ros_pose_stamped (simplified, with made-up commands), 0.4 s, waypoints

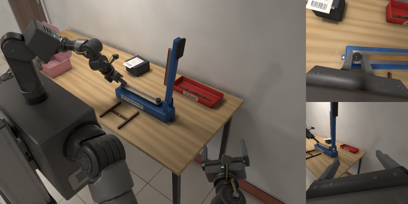R 398 -451 1030, 84 54 -7, 53 -78 32, 110. L 576 267 879, 55 -8 -83, -14 -99 0, 25. Base. Camera -133 -679 1683, 54 55 -64, 67 -74 -6
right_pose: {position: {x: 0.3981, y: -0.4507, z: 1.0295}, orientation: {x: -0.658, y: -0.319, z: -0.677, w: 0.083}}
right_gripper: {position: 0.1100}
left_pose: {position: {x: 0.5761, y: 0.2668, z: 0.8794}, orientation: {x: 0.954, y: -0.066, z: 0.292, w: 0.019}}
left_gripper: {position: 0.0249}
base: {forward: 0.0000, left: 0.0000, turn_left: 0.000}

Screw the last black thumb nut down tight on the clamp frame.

right_pose: {position: {x: 0.3994, y: -0.4502, z: 1.0294}, orientation: {x: -0.658, y: -0.319, z: -0.677, w: 0.084}}
left_pose: {position: {x: 0.5773, y: 0.2658, z: 0.8792}, orientation: {x: 0.937, y: -0.185, z: 0.290, w: 0.055}}
left_gripper: {position: 0.0000}
base: {forward: 0.0000, left: 0.0000, turn_left: 0.001}
